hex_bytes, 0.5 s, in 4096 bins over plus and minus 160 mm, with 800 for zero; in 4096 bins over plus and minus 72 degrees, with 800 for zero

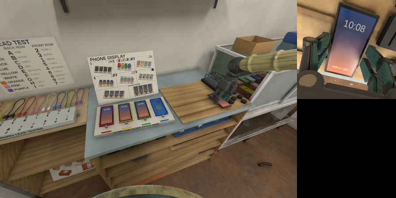R 471 505 598, 0 100 0, 95 1 32, 73. Base. Camera 1390, 0 65 76, 100 0 0

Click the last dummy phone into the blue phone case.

80880480A800800800725800800800
